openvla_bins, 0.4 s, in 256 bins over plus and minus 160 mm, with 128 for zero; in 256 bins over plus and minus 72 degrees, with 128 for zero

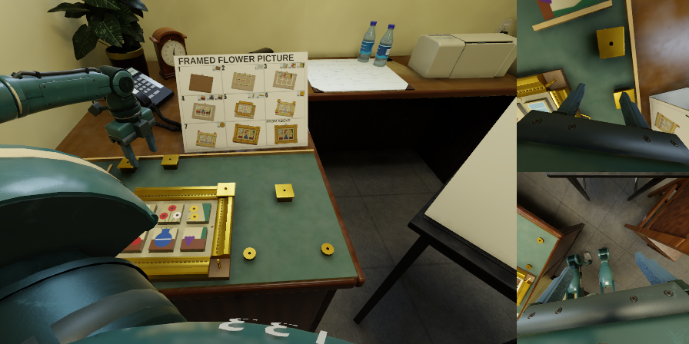R 355 112 212, 0 73 68, 80 41 -44, 110. L -320 -48 692, -1 73 68, 40 -62 67, 62. Base. Head 37 43. Camera 1274, 0 -73 -68

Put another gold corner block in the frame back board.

128 128 128 128 128 128 255 82 117 143 128 107 108 144 128 128 128 128 128
